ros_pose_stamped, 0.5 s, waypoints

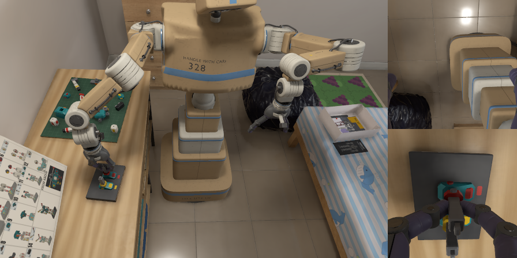R 432 -443 859, 1 6 -100, 14 99 6, 6, tips 0 -9 144, 0 13 145. L 345 220 997, 0 0 -100, 0 -100 0, 126, tips 0 75 146, 0 -74 147. Base. Camera 943 -171 1784, -61 9 -79, 6 100 7
right_pose: {position: {x: 0.4324, y: -0.4427, z: 0.8589}, orientation: {x: 0.072, y: 0.997, z: 0.029, w: 0.004}}
right_gripper: {position: 0.0062}
right_thumb: {thumb_x: 0.0000, thumb_y: -0.0094, thumb_z: 0.1438}
right_index: {index_x: 0.0000, index_y: 0.0133, index_z: 0.1452}
left_pose: {position: {x: 0.3451, y: 0.2197, z: 0.9973}, orientation: {x: -1.000, y: 0.000, z: 0.001, w: 0.000}}
left_gripper: {position: 0.1261}
left_thumb: {thumb_x: 0.0000, thumb_y: 0.0746, thumb_z: 0.1460}
left_index: {index_x: 0.0000, index_y: -0.0740, index_z: 0.1466}
base: {forward: 0.0000, left: 0.0000, turn_left: 0.000}

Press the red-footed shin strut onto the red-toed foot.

right_pose: {position: {x: 0.4333, y: -0.4434, z: 0.8518}, orientation: {x: 0.072, y: 0.997, z: 0.029, w: 0.004}}
right_gripper: {position: 0.0000}
right_thumb: {thumb_x: 0.0000, thumb_y: 0.0266, thumb_z: 0.1178}
right_index: {index_x: 0.0000, index_y: -0.0396, index_z: 0.0962}
left_pose: {position: {x: 0.3454, y: 0.2196, z: 0.9971}, orientation: {x: -1.000, y: 0.000, z: 0.002, w: 0.000}}
